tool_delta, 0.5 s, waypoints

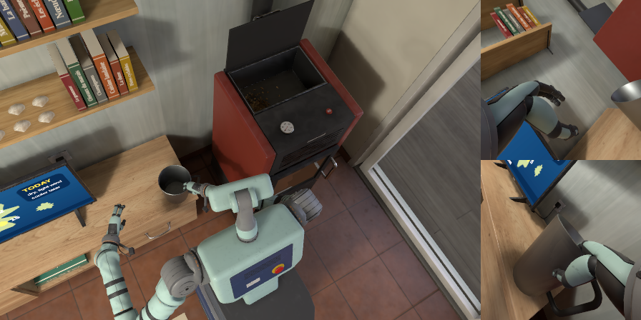R -111 1699 622, -29 94 15, -83 -33 45, 0, tips 14 37 101, 21 47 105, 5 45 103. L -353 1510 445, 10 74 67, 11 66 -74, 50, tips 12 -8 104, 20 -71 105, 5 -70 105. Camera 1810, 7 90 42, 100 -8 0

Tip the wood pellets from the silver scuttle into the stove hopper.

R500500498499500500500t507529480i495483491m499484489 L500500500500500500499t500499500i500500500m500500500
